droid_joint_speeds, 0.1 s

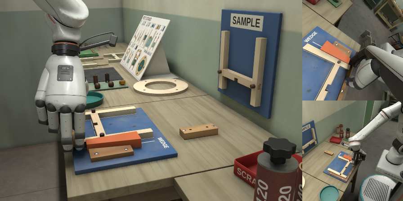R joints -39 13 123 -33 74 121, 381 215 39, -7 28 -96, -12 -96 -27, 54, tips 21 29 177, 33 104 179, 9 104 178, -14 57 94, -30 56 85. Torso joints 500. Base. Camera 392 -500 362, 24 91 -33, 97 -26 -2

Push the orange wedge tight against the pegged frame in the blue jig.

[0.00, 0.01, -0.01, 0.00, 0.00, 0.00, 0.60, 0.000, 0.000, 0.000, 0.000, 0.000, 0.000, 0.000, 0.000, 0.000, 0.000, 0.000, 0.000, 0.000, 0.000, 0.000, -0.001, 0.000, 0.000, 0.00]
